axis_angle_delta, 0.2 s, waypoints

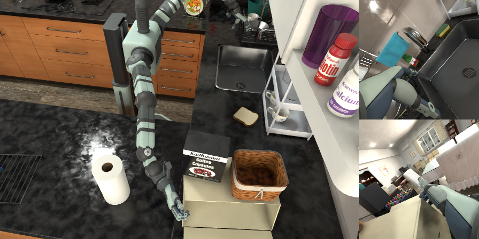R 431 -849 116, 99 -9 -14, -10 -99 -11, 0, tips 54 80 67, 20 67 88, 4 71 94, -11 66 89. L 599 347 183, 0 0 -100, -100 0 0, 81, tips 13 10 103, 18 -89 104, 3 -89 105, -11 -90 102. Camera 425 -1215 995, -9 66 -75, 99 15 2

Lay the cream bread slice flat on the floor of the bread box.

right position: 0.9 1.0 -0.2; index: 0.0 0.0 0.0; middle: 0.0 0.0 0.0; ring: 0.0 0.0 0.0
left position: 0.0 0.0 0.0; rotation: -0.62 -0.78 0.06 0.1
